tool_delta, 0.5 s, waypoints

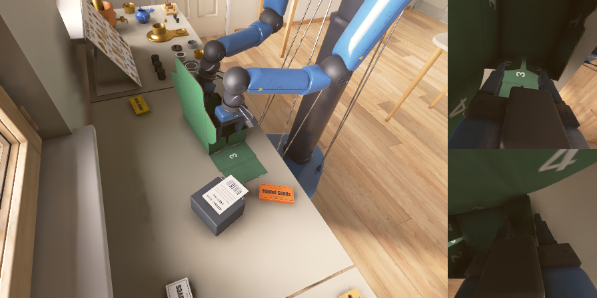R -78 654 768, -30 92 -24, -50 7 87, 50. L 44 625 602, -5 100 6, 86 1 50, 73. Base. Camera 710, 4 76 64, 100 -5 0

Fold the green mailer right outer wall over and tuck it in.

R506509524481511491499 L498501510498500500501 B500500500
